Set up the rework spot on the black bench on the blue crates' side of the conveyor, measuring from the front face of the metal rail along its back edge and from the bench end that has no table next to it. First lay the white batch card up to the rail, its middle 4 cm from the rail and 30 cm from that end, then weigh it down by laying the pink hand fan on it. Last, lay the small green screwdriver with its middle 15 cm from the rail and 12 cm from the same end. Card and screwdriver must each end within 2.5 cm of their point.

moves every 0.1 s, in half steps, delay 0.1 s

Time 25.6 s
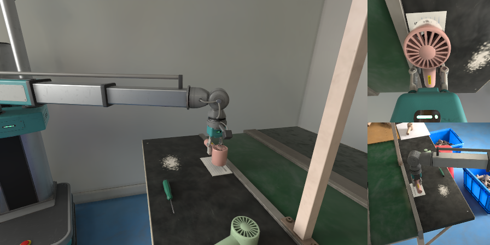C518 R528577399500600500403500475028e503528404

hold
R500504500
R500516500e500518500
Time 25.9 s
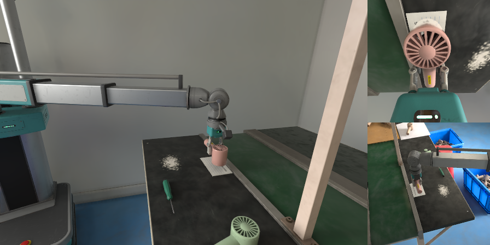C518 R528577399500600500403500475028e503528404

R500530500e500532500
R500536500e500538500
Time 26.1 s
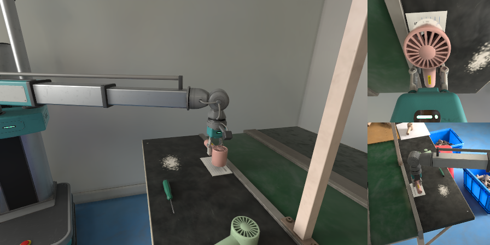C518 R528578399500600500403500475028e503530404

R500530500e500530500
hold
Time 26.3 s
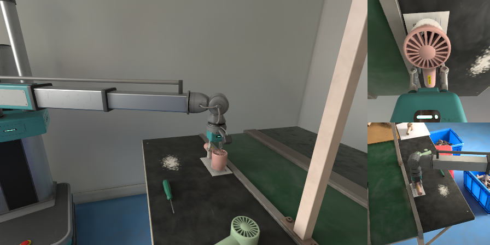C518 R528583399500600500403500475028e503534404

hold
R499498498500502500500
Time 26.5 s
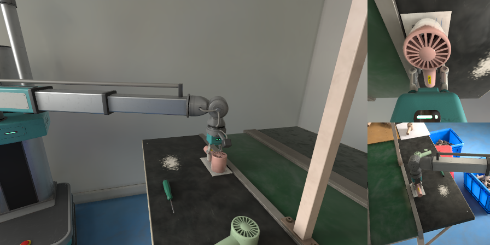C518 R528584399500600500403500475028e503536404

hold
R500498500
